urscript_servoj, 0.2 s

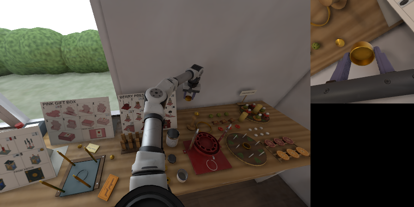R joints 3 101 95 53 84 85 143, 860 -340 216, 16 -5 -99, 32 95 0, 49. Torso joints 671. Base. Head -7 39. Camera 255 -10 674, 77 -9 -63, -12 -99 0
servoj([0.0465, 1.7541, 1.6581, 0.9236, 1.4724, 1.4782, 2.4989])
rq_move(142)
set_torso([0.671])
set_base([0.000, 0.000, 0.0000])
set_head([-0.1219, 0.6795])

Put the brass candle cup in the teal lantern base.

servoj([-0.0068, 1.8248, 1.6240, 0.9863, 1.4374, 1.5395, 2.4372])
rq_move(165)
set_head([-0.1237, 0.6792])
